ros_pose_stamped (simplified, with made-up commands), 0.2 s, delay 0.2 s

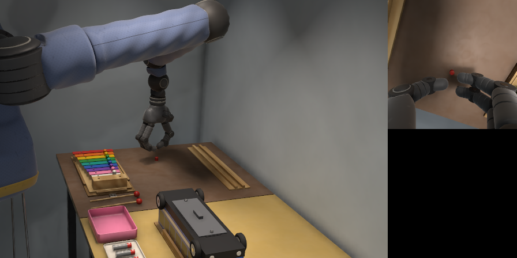R 795 24 45, -1 0 -100, -99 15 1, 15, tips 0 -20 159, 15 19 160, -15 18 160. Base. Camera -525 -1239 719, 74 60 -31, 65 -76 6
pose: {position: {x: 0.7955, y: 0.0242, z: 0.0451}, orientation: {x: 0.653, y: -0.757, z: -0.005, w: 0.005}}
gripper: {position: 0.0152}
thumb: {thumb_x: 0.0000, thumb_y: -0.0196, thumb_z: 0.1587}
index: {index_x: 0.0152, index_y: 0.0185, index_z: 0.1600}
middle: {middle_x: -0.0152, middle_y: 0.0177, middle_z: 0.1599}
base: {forward: 0.0000, left: 0.0000, turn_left: 0.000}

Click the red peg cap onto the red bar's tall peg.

pose: {position: {x: 0.7979, y: 0.0228, z: 0.0357}, orientation: {x: 0.653, y: -0.757, z: -0.001, w: 0.002}}
thumb: {thumb_x: 0.0000, thumb_y: -0.0195, thumb_z: 0.1587}
index: {index_x: 0.0152, index_y: 0.0184, index_z: 0.1598}
middle: {middle_x: -0.0152, middle_y: 0.0173, middle_z: 0.1595}
